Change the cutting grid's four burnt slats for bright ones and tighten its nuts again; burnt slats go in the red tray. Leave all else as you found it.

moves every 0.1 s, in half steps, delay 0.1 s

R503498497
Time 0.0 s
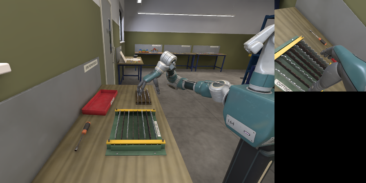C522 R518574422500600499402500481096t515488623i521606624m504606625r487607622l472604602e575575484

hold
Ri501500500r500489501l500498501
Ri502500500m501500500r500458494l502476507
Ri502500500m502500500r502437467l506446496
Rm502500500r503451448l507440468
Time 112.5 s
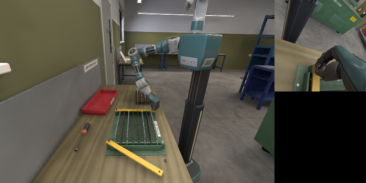C522 R536623466499600499600501495000t515539624i523555625m506553625r490543556l478542551e493530529

R508500498504394499500e484504396
R508498498504394499500e491502392
R508498500504394501500e496498397
R508500500502394501500e504500401
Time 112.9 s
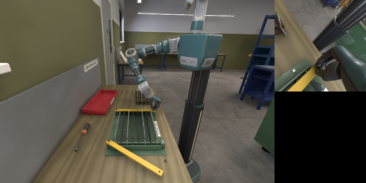C522 R536623466500600499581500559000t515539624i523555625m506553625r490543556l478541551e491530507

R509500502502392501500e509498405
R507498502504392501500e513494409
R507500502504394501500t499515494m500497498
R507500502504396501500e519506436
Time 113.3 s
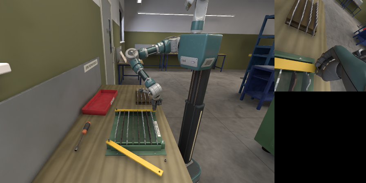C522 R537624466500600499515501599000t515539624i523555625m506553625r490543556l478541551e493529488

R505500503502400501500e519512453
R506500505502410501500e515518473
R506500505502420501500e512522486
R505500503502444501500e507518496
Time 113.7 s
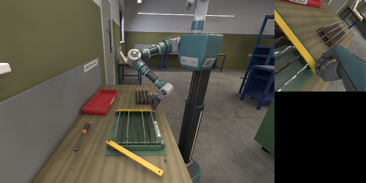C522 R537624466501600500443501582000t515539624i523554625m506553624r490543556l478541551e496532481

hold
R505500503501494502500
hold
Rt499514495m500497499
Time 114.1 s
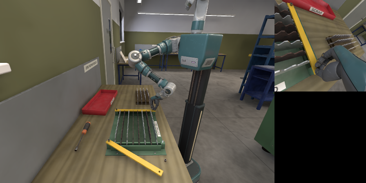C522 R537624466500600500434500575000t515539624i523554625m506553624r490543556l478541551e496533481

R503498503t499506498i500497499m500499500
R502498501t500499500i500501500m500501500
R502498499499502502500
R501498498t500499500i499502500m500502500
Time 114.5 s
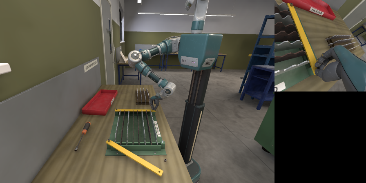C522 R537624466500600500434500576003t515536625i524555625m506553625r490543556l478541551e496532481

R501500498500504500500t500499500i500503500m500503500
R501500498500506500500t500498499i500504500m500505500
R503500497498528501500t500493499i500508500m500509500r500498503l500499502
R504500499499560502500t500493499r500498506l501498505
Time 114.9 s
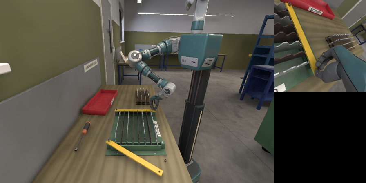C522 R537623466500600500438500579009t515534624i523559625m506558624r490543556l478541551e496533483

R502500499498586501500t500495500m500505501r500498506l500499504
R502500499498600501500t500499500r500500502
R502498499498608501500r500500502l500500502
R502498501498610501500r500500502
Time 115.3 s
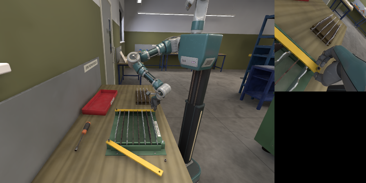C522 R537623466499600500500500600021t515528624i523564625m506564625r490541562l478540556e494537496

R502500501498610501500
R502500499496610501500r500500502l500500502e498504592
R502500499496608501500r500500502
R504500501496608501500l501500501
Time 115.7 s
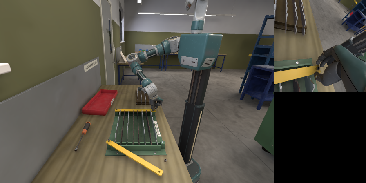C522 R536623466499600500580500559021t515529624i523565625m506564625r490541565l478540559e494539515

R504498501498608501500r500500501l501500501e515496606
R504498501498610501500l501499501
R504500499496610501500
R504500499496608501500e534486600
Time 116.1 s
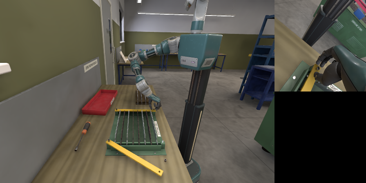C522 R536623466500600501600500491021t515529624i523565625m506564625r490541566l479539560e499538538

R506500498496604501500
R506500498496600501500
R508500498497590503500e549508573
R508498498497580503500
